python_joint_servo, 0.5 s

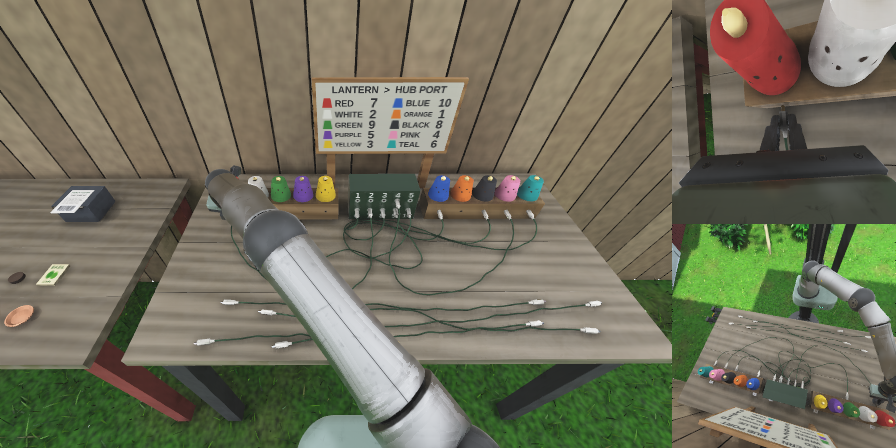R joints -43 67 -13 48 7 40 39, 690 478 48, 42 19 -89, 1 -98 -20, 11. Torso joints 491. Base. Head 0 46. Camera 13 150 704, 70 0 -72, 0 -100 0
arm.servo_j([-0.752, 1.167, -0.223, 0.834, 0.115, 0.690, 0.680])
arm.gripper.move(0.011)
torso.move(0.491)
base.move(0.000, 0.000, 0.000)
head.move(0.000, 0.799)

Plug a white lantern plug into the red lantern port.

arm.servo_j([-0.721, 1.219, -0.212, 0.725, 0.119, 0.738, 0.667])
arm.gripper.move(0.000)
base.move(0.000, 0.000, 0.001)
